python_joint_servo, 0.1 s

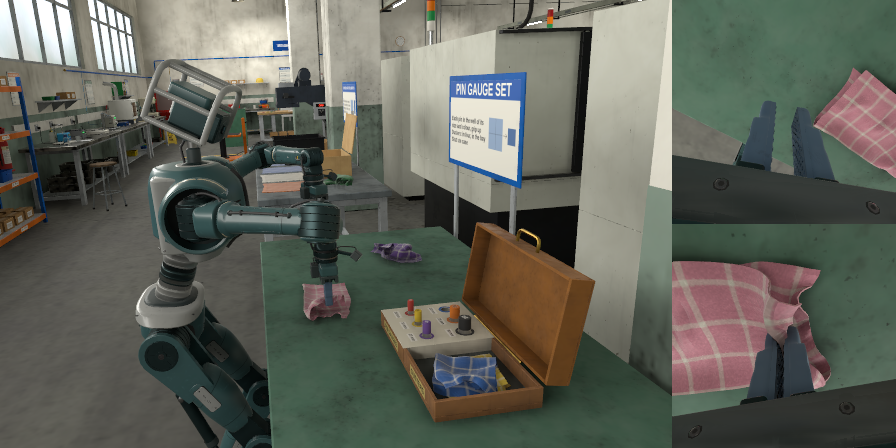R joints 93 33 -111 118 -97 71 -95, 362 -98 46, 1 2 -100, 1 -100 -2, 3. L joints 107 61 -97 123 -79 92 -99, 373 239 198, 1 1 -100, 35 -94 0, 16. Torso joints 368. Base. Camera 208 -1462 634, 13 96 -26, 99 -15 -5
right.servo_j([1.618, 0.582, -1.929, 2.062, -1.701, 1.242, -1.656])
right.gripper.move(0.003)
left.servo_j([1.867, 1.067, -1.692, 2.142, -1.385, 1.614, -1.719])
left.gripper.move(0.016)
torso.move(0.368)
base.move(0.000, 0.000, 0.000)

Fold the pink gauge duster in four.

right.servo_j([1.642, 0.567, -1.909, 2.064, -1.667, 1.273, -1.647])
right.gripper.move(0.005)
